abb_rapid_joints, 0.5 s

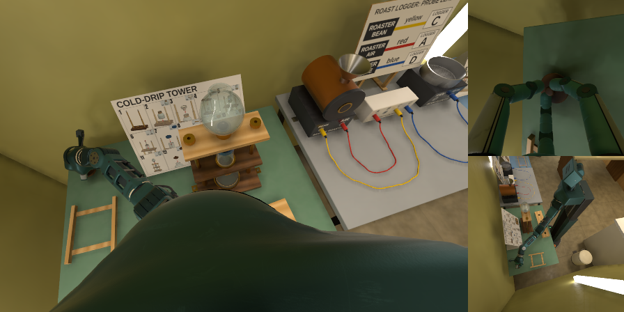R joints -37 34 54 58 -29 118, 551 452 757, 25 48 -84, -39 -74 -55, 12, tips 0 -12 150, 13 8 152, -14 8 152. Torso joints 584. Base. Camera 92 -16 1460, 46 -12 -88, -25 -97 0
MoveAbsJ [-36.8,34.2,53.8,57.6,-29.3,117.9], vmax, fine, tool0;
g_MoveTo 12.2;
Set_thumb [0.0,-12.1,150.4];
Set_index [13.3,7.7,152.1];
Set_middle [-13.6,7.8,152.1];
Set_torso [583.7];
Set_base [0.0,0.0,0.0];

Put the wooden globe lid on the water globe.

MoveAbsJ [-36.3,33.4,60.6,49.7,-32.8,127.1], vmax, fine, tool0;
g_MoveTo 0.0;
Set_thumb [0.0,-7.2,148.2];
Set_index [2.1,1.1,145.3];
Set_middle [-2.3,1.2,145.3];
